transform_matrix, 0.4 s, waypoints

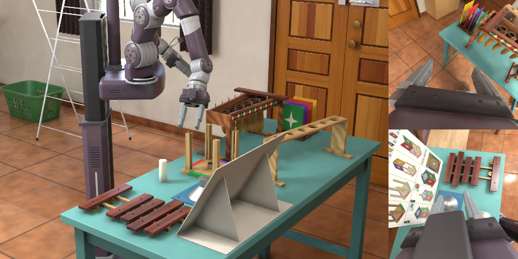R 239 -534 270, -22 -59 -78, -94 34 2, 48. L 266 296 259, 75 -10 -65, -9 -99 4, 94. Base. Camera 181 -2515 926, 4 95 -32, 100 -4 0
right matrix: -0.251 -0.942 -0.223 0.239 -0.735 0.335 -0.589 -0.534 0.630 0.016 -0.777 0.270; gripper: 0.048
left matrix: 0.652 -0.094 0.752 0.266 -0.034 -0.995 -0.095 0.296 0.757 0.036 -0.652 0.259; gripper: 0.094
base: 0.000 0.000 0.000

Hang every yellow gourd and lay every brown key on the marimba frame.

right matrix: -0.415 -0.820 -0.394 0.167 -0.618 0.571 -0.539 -0.661 0.668 0.020 -0.744 0.239
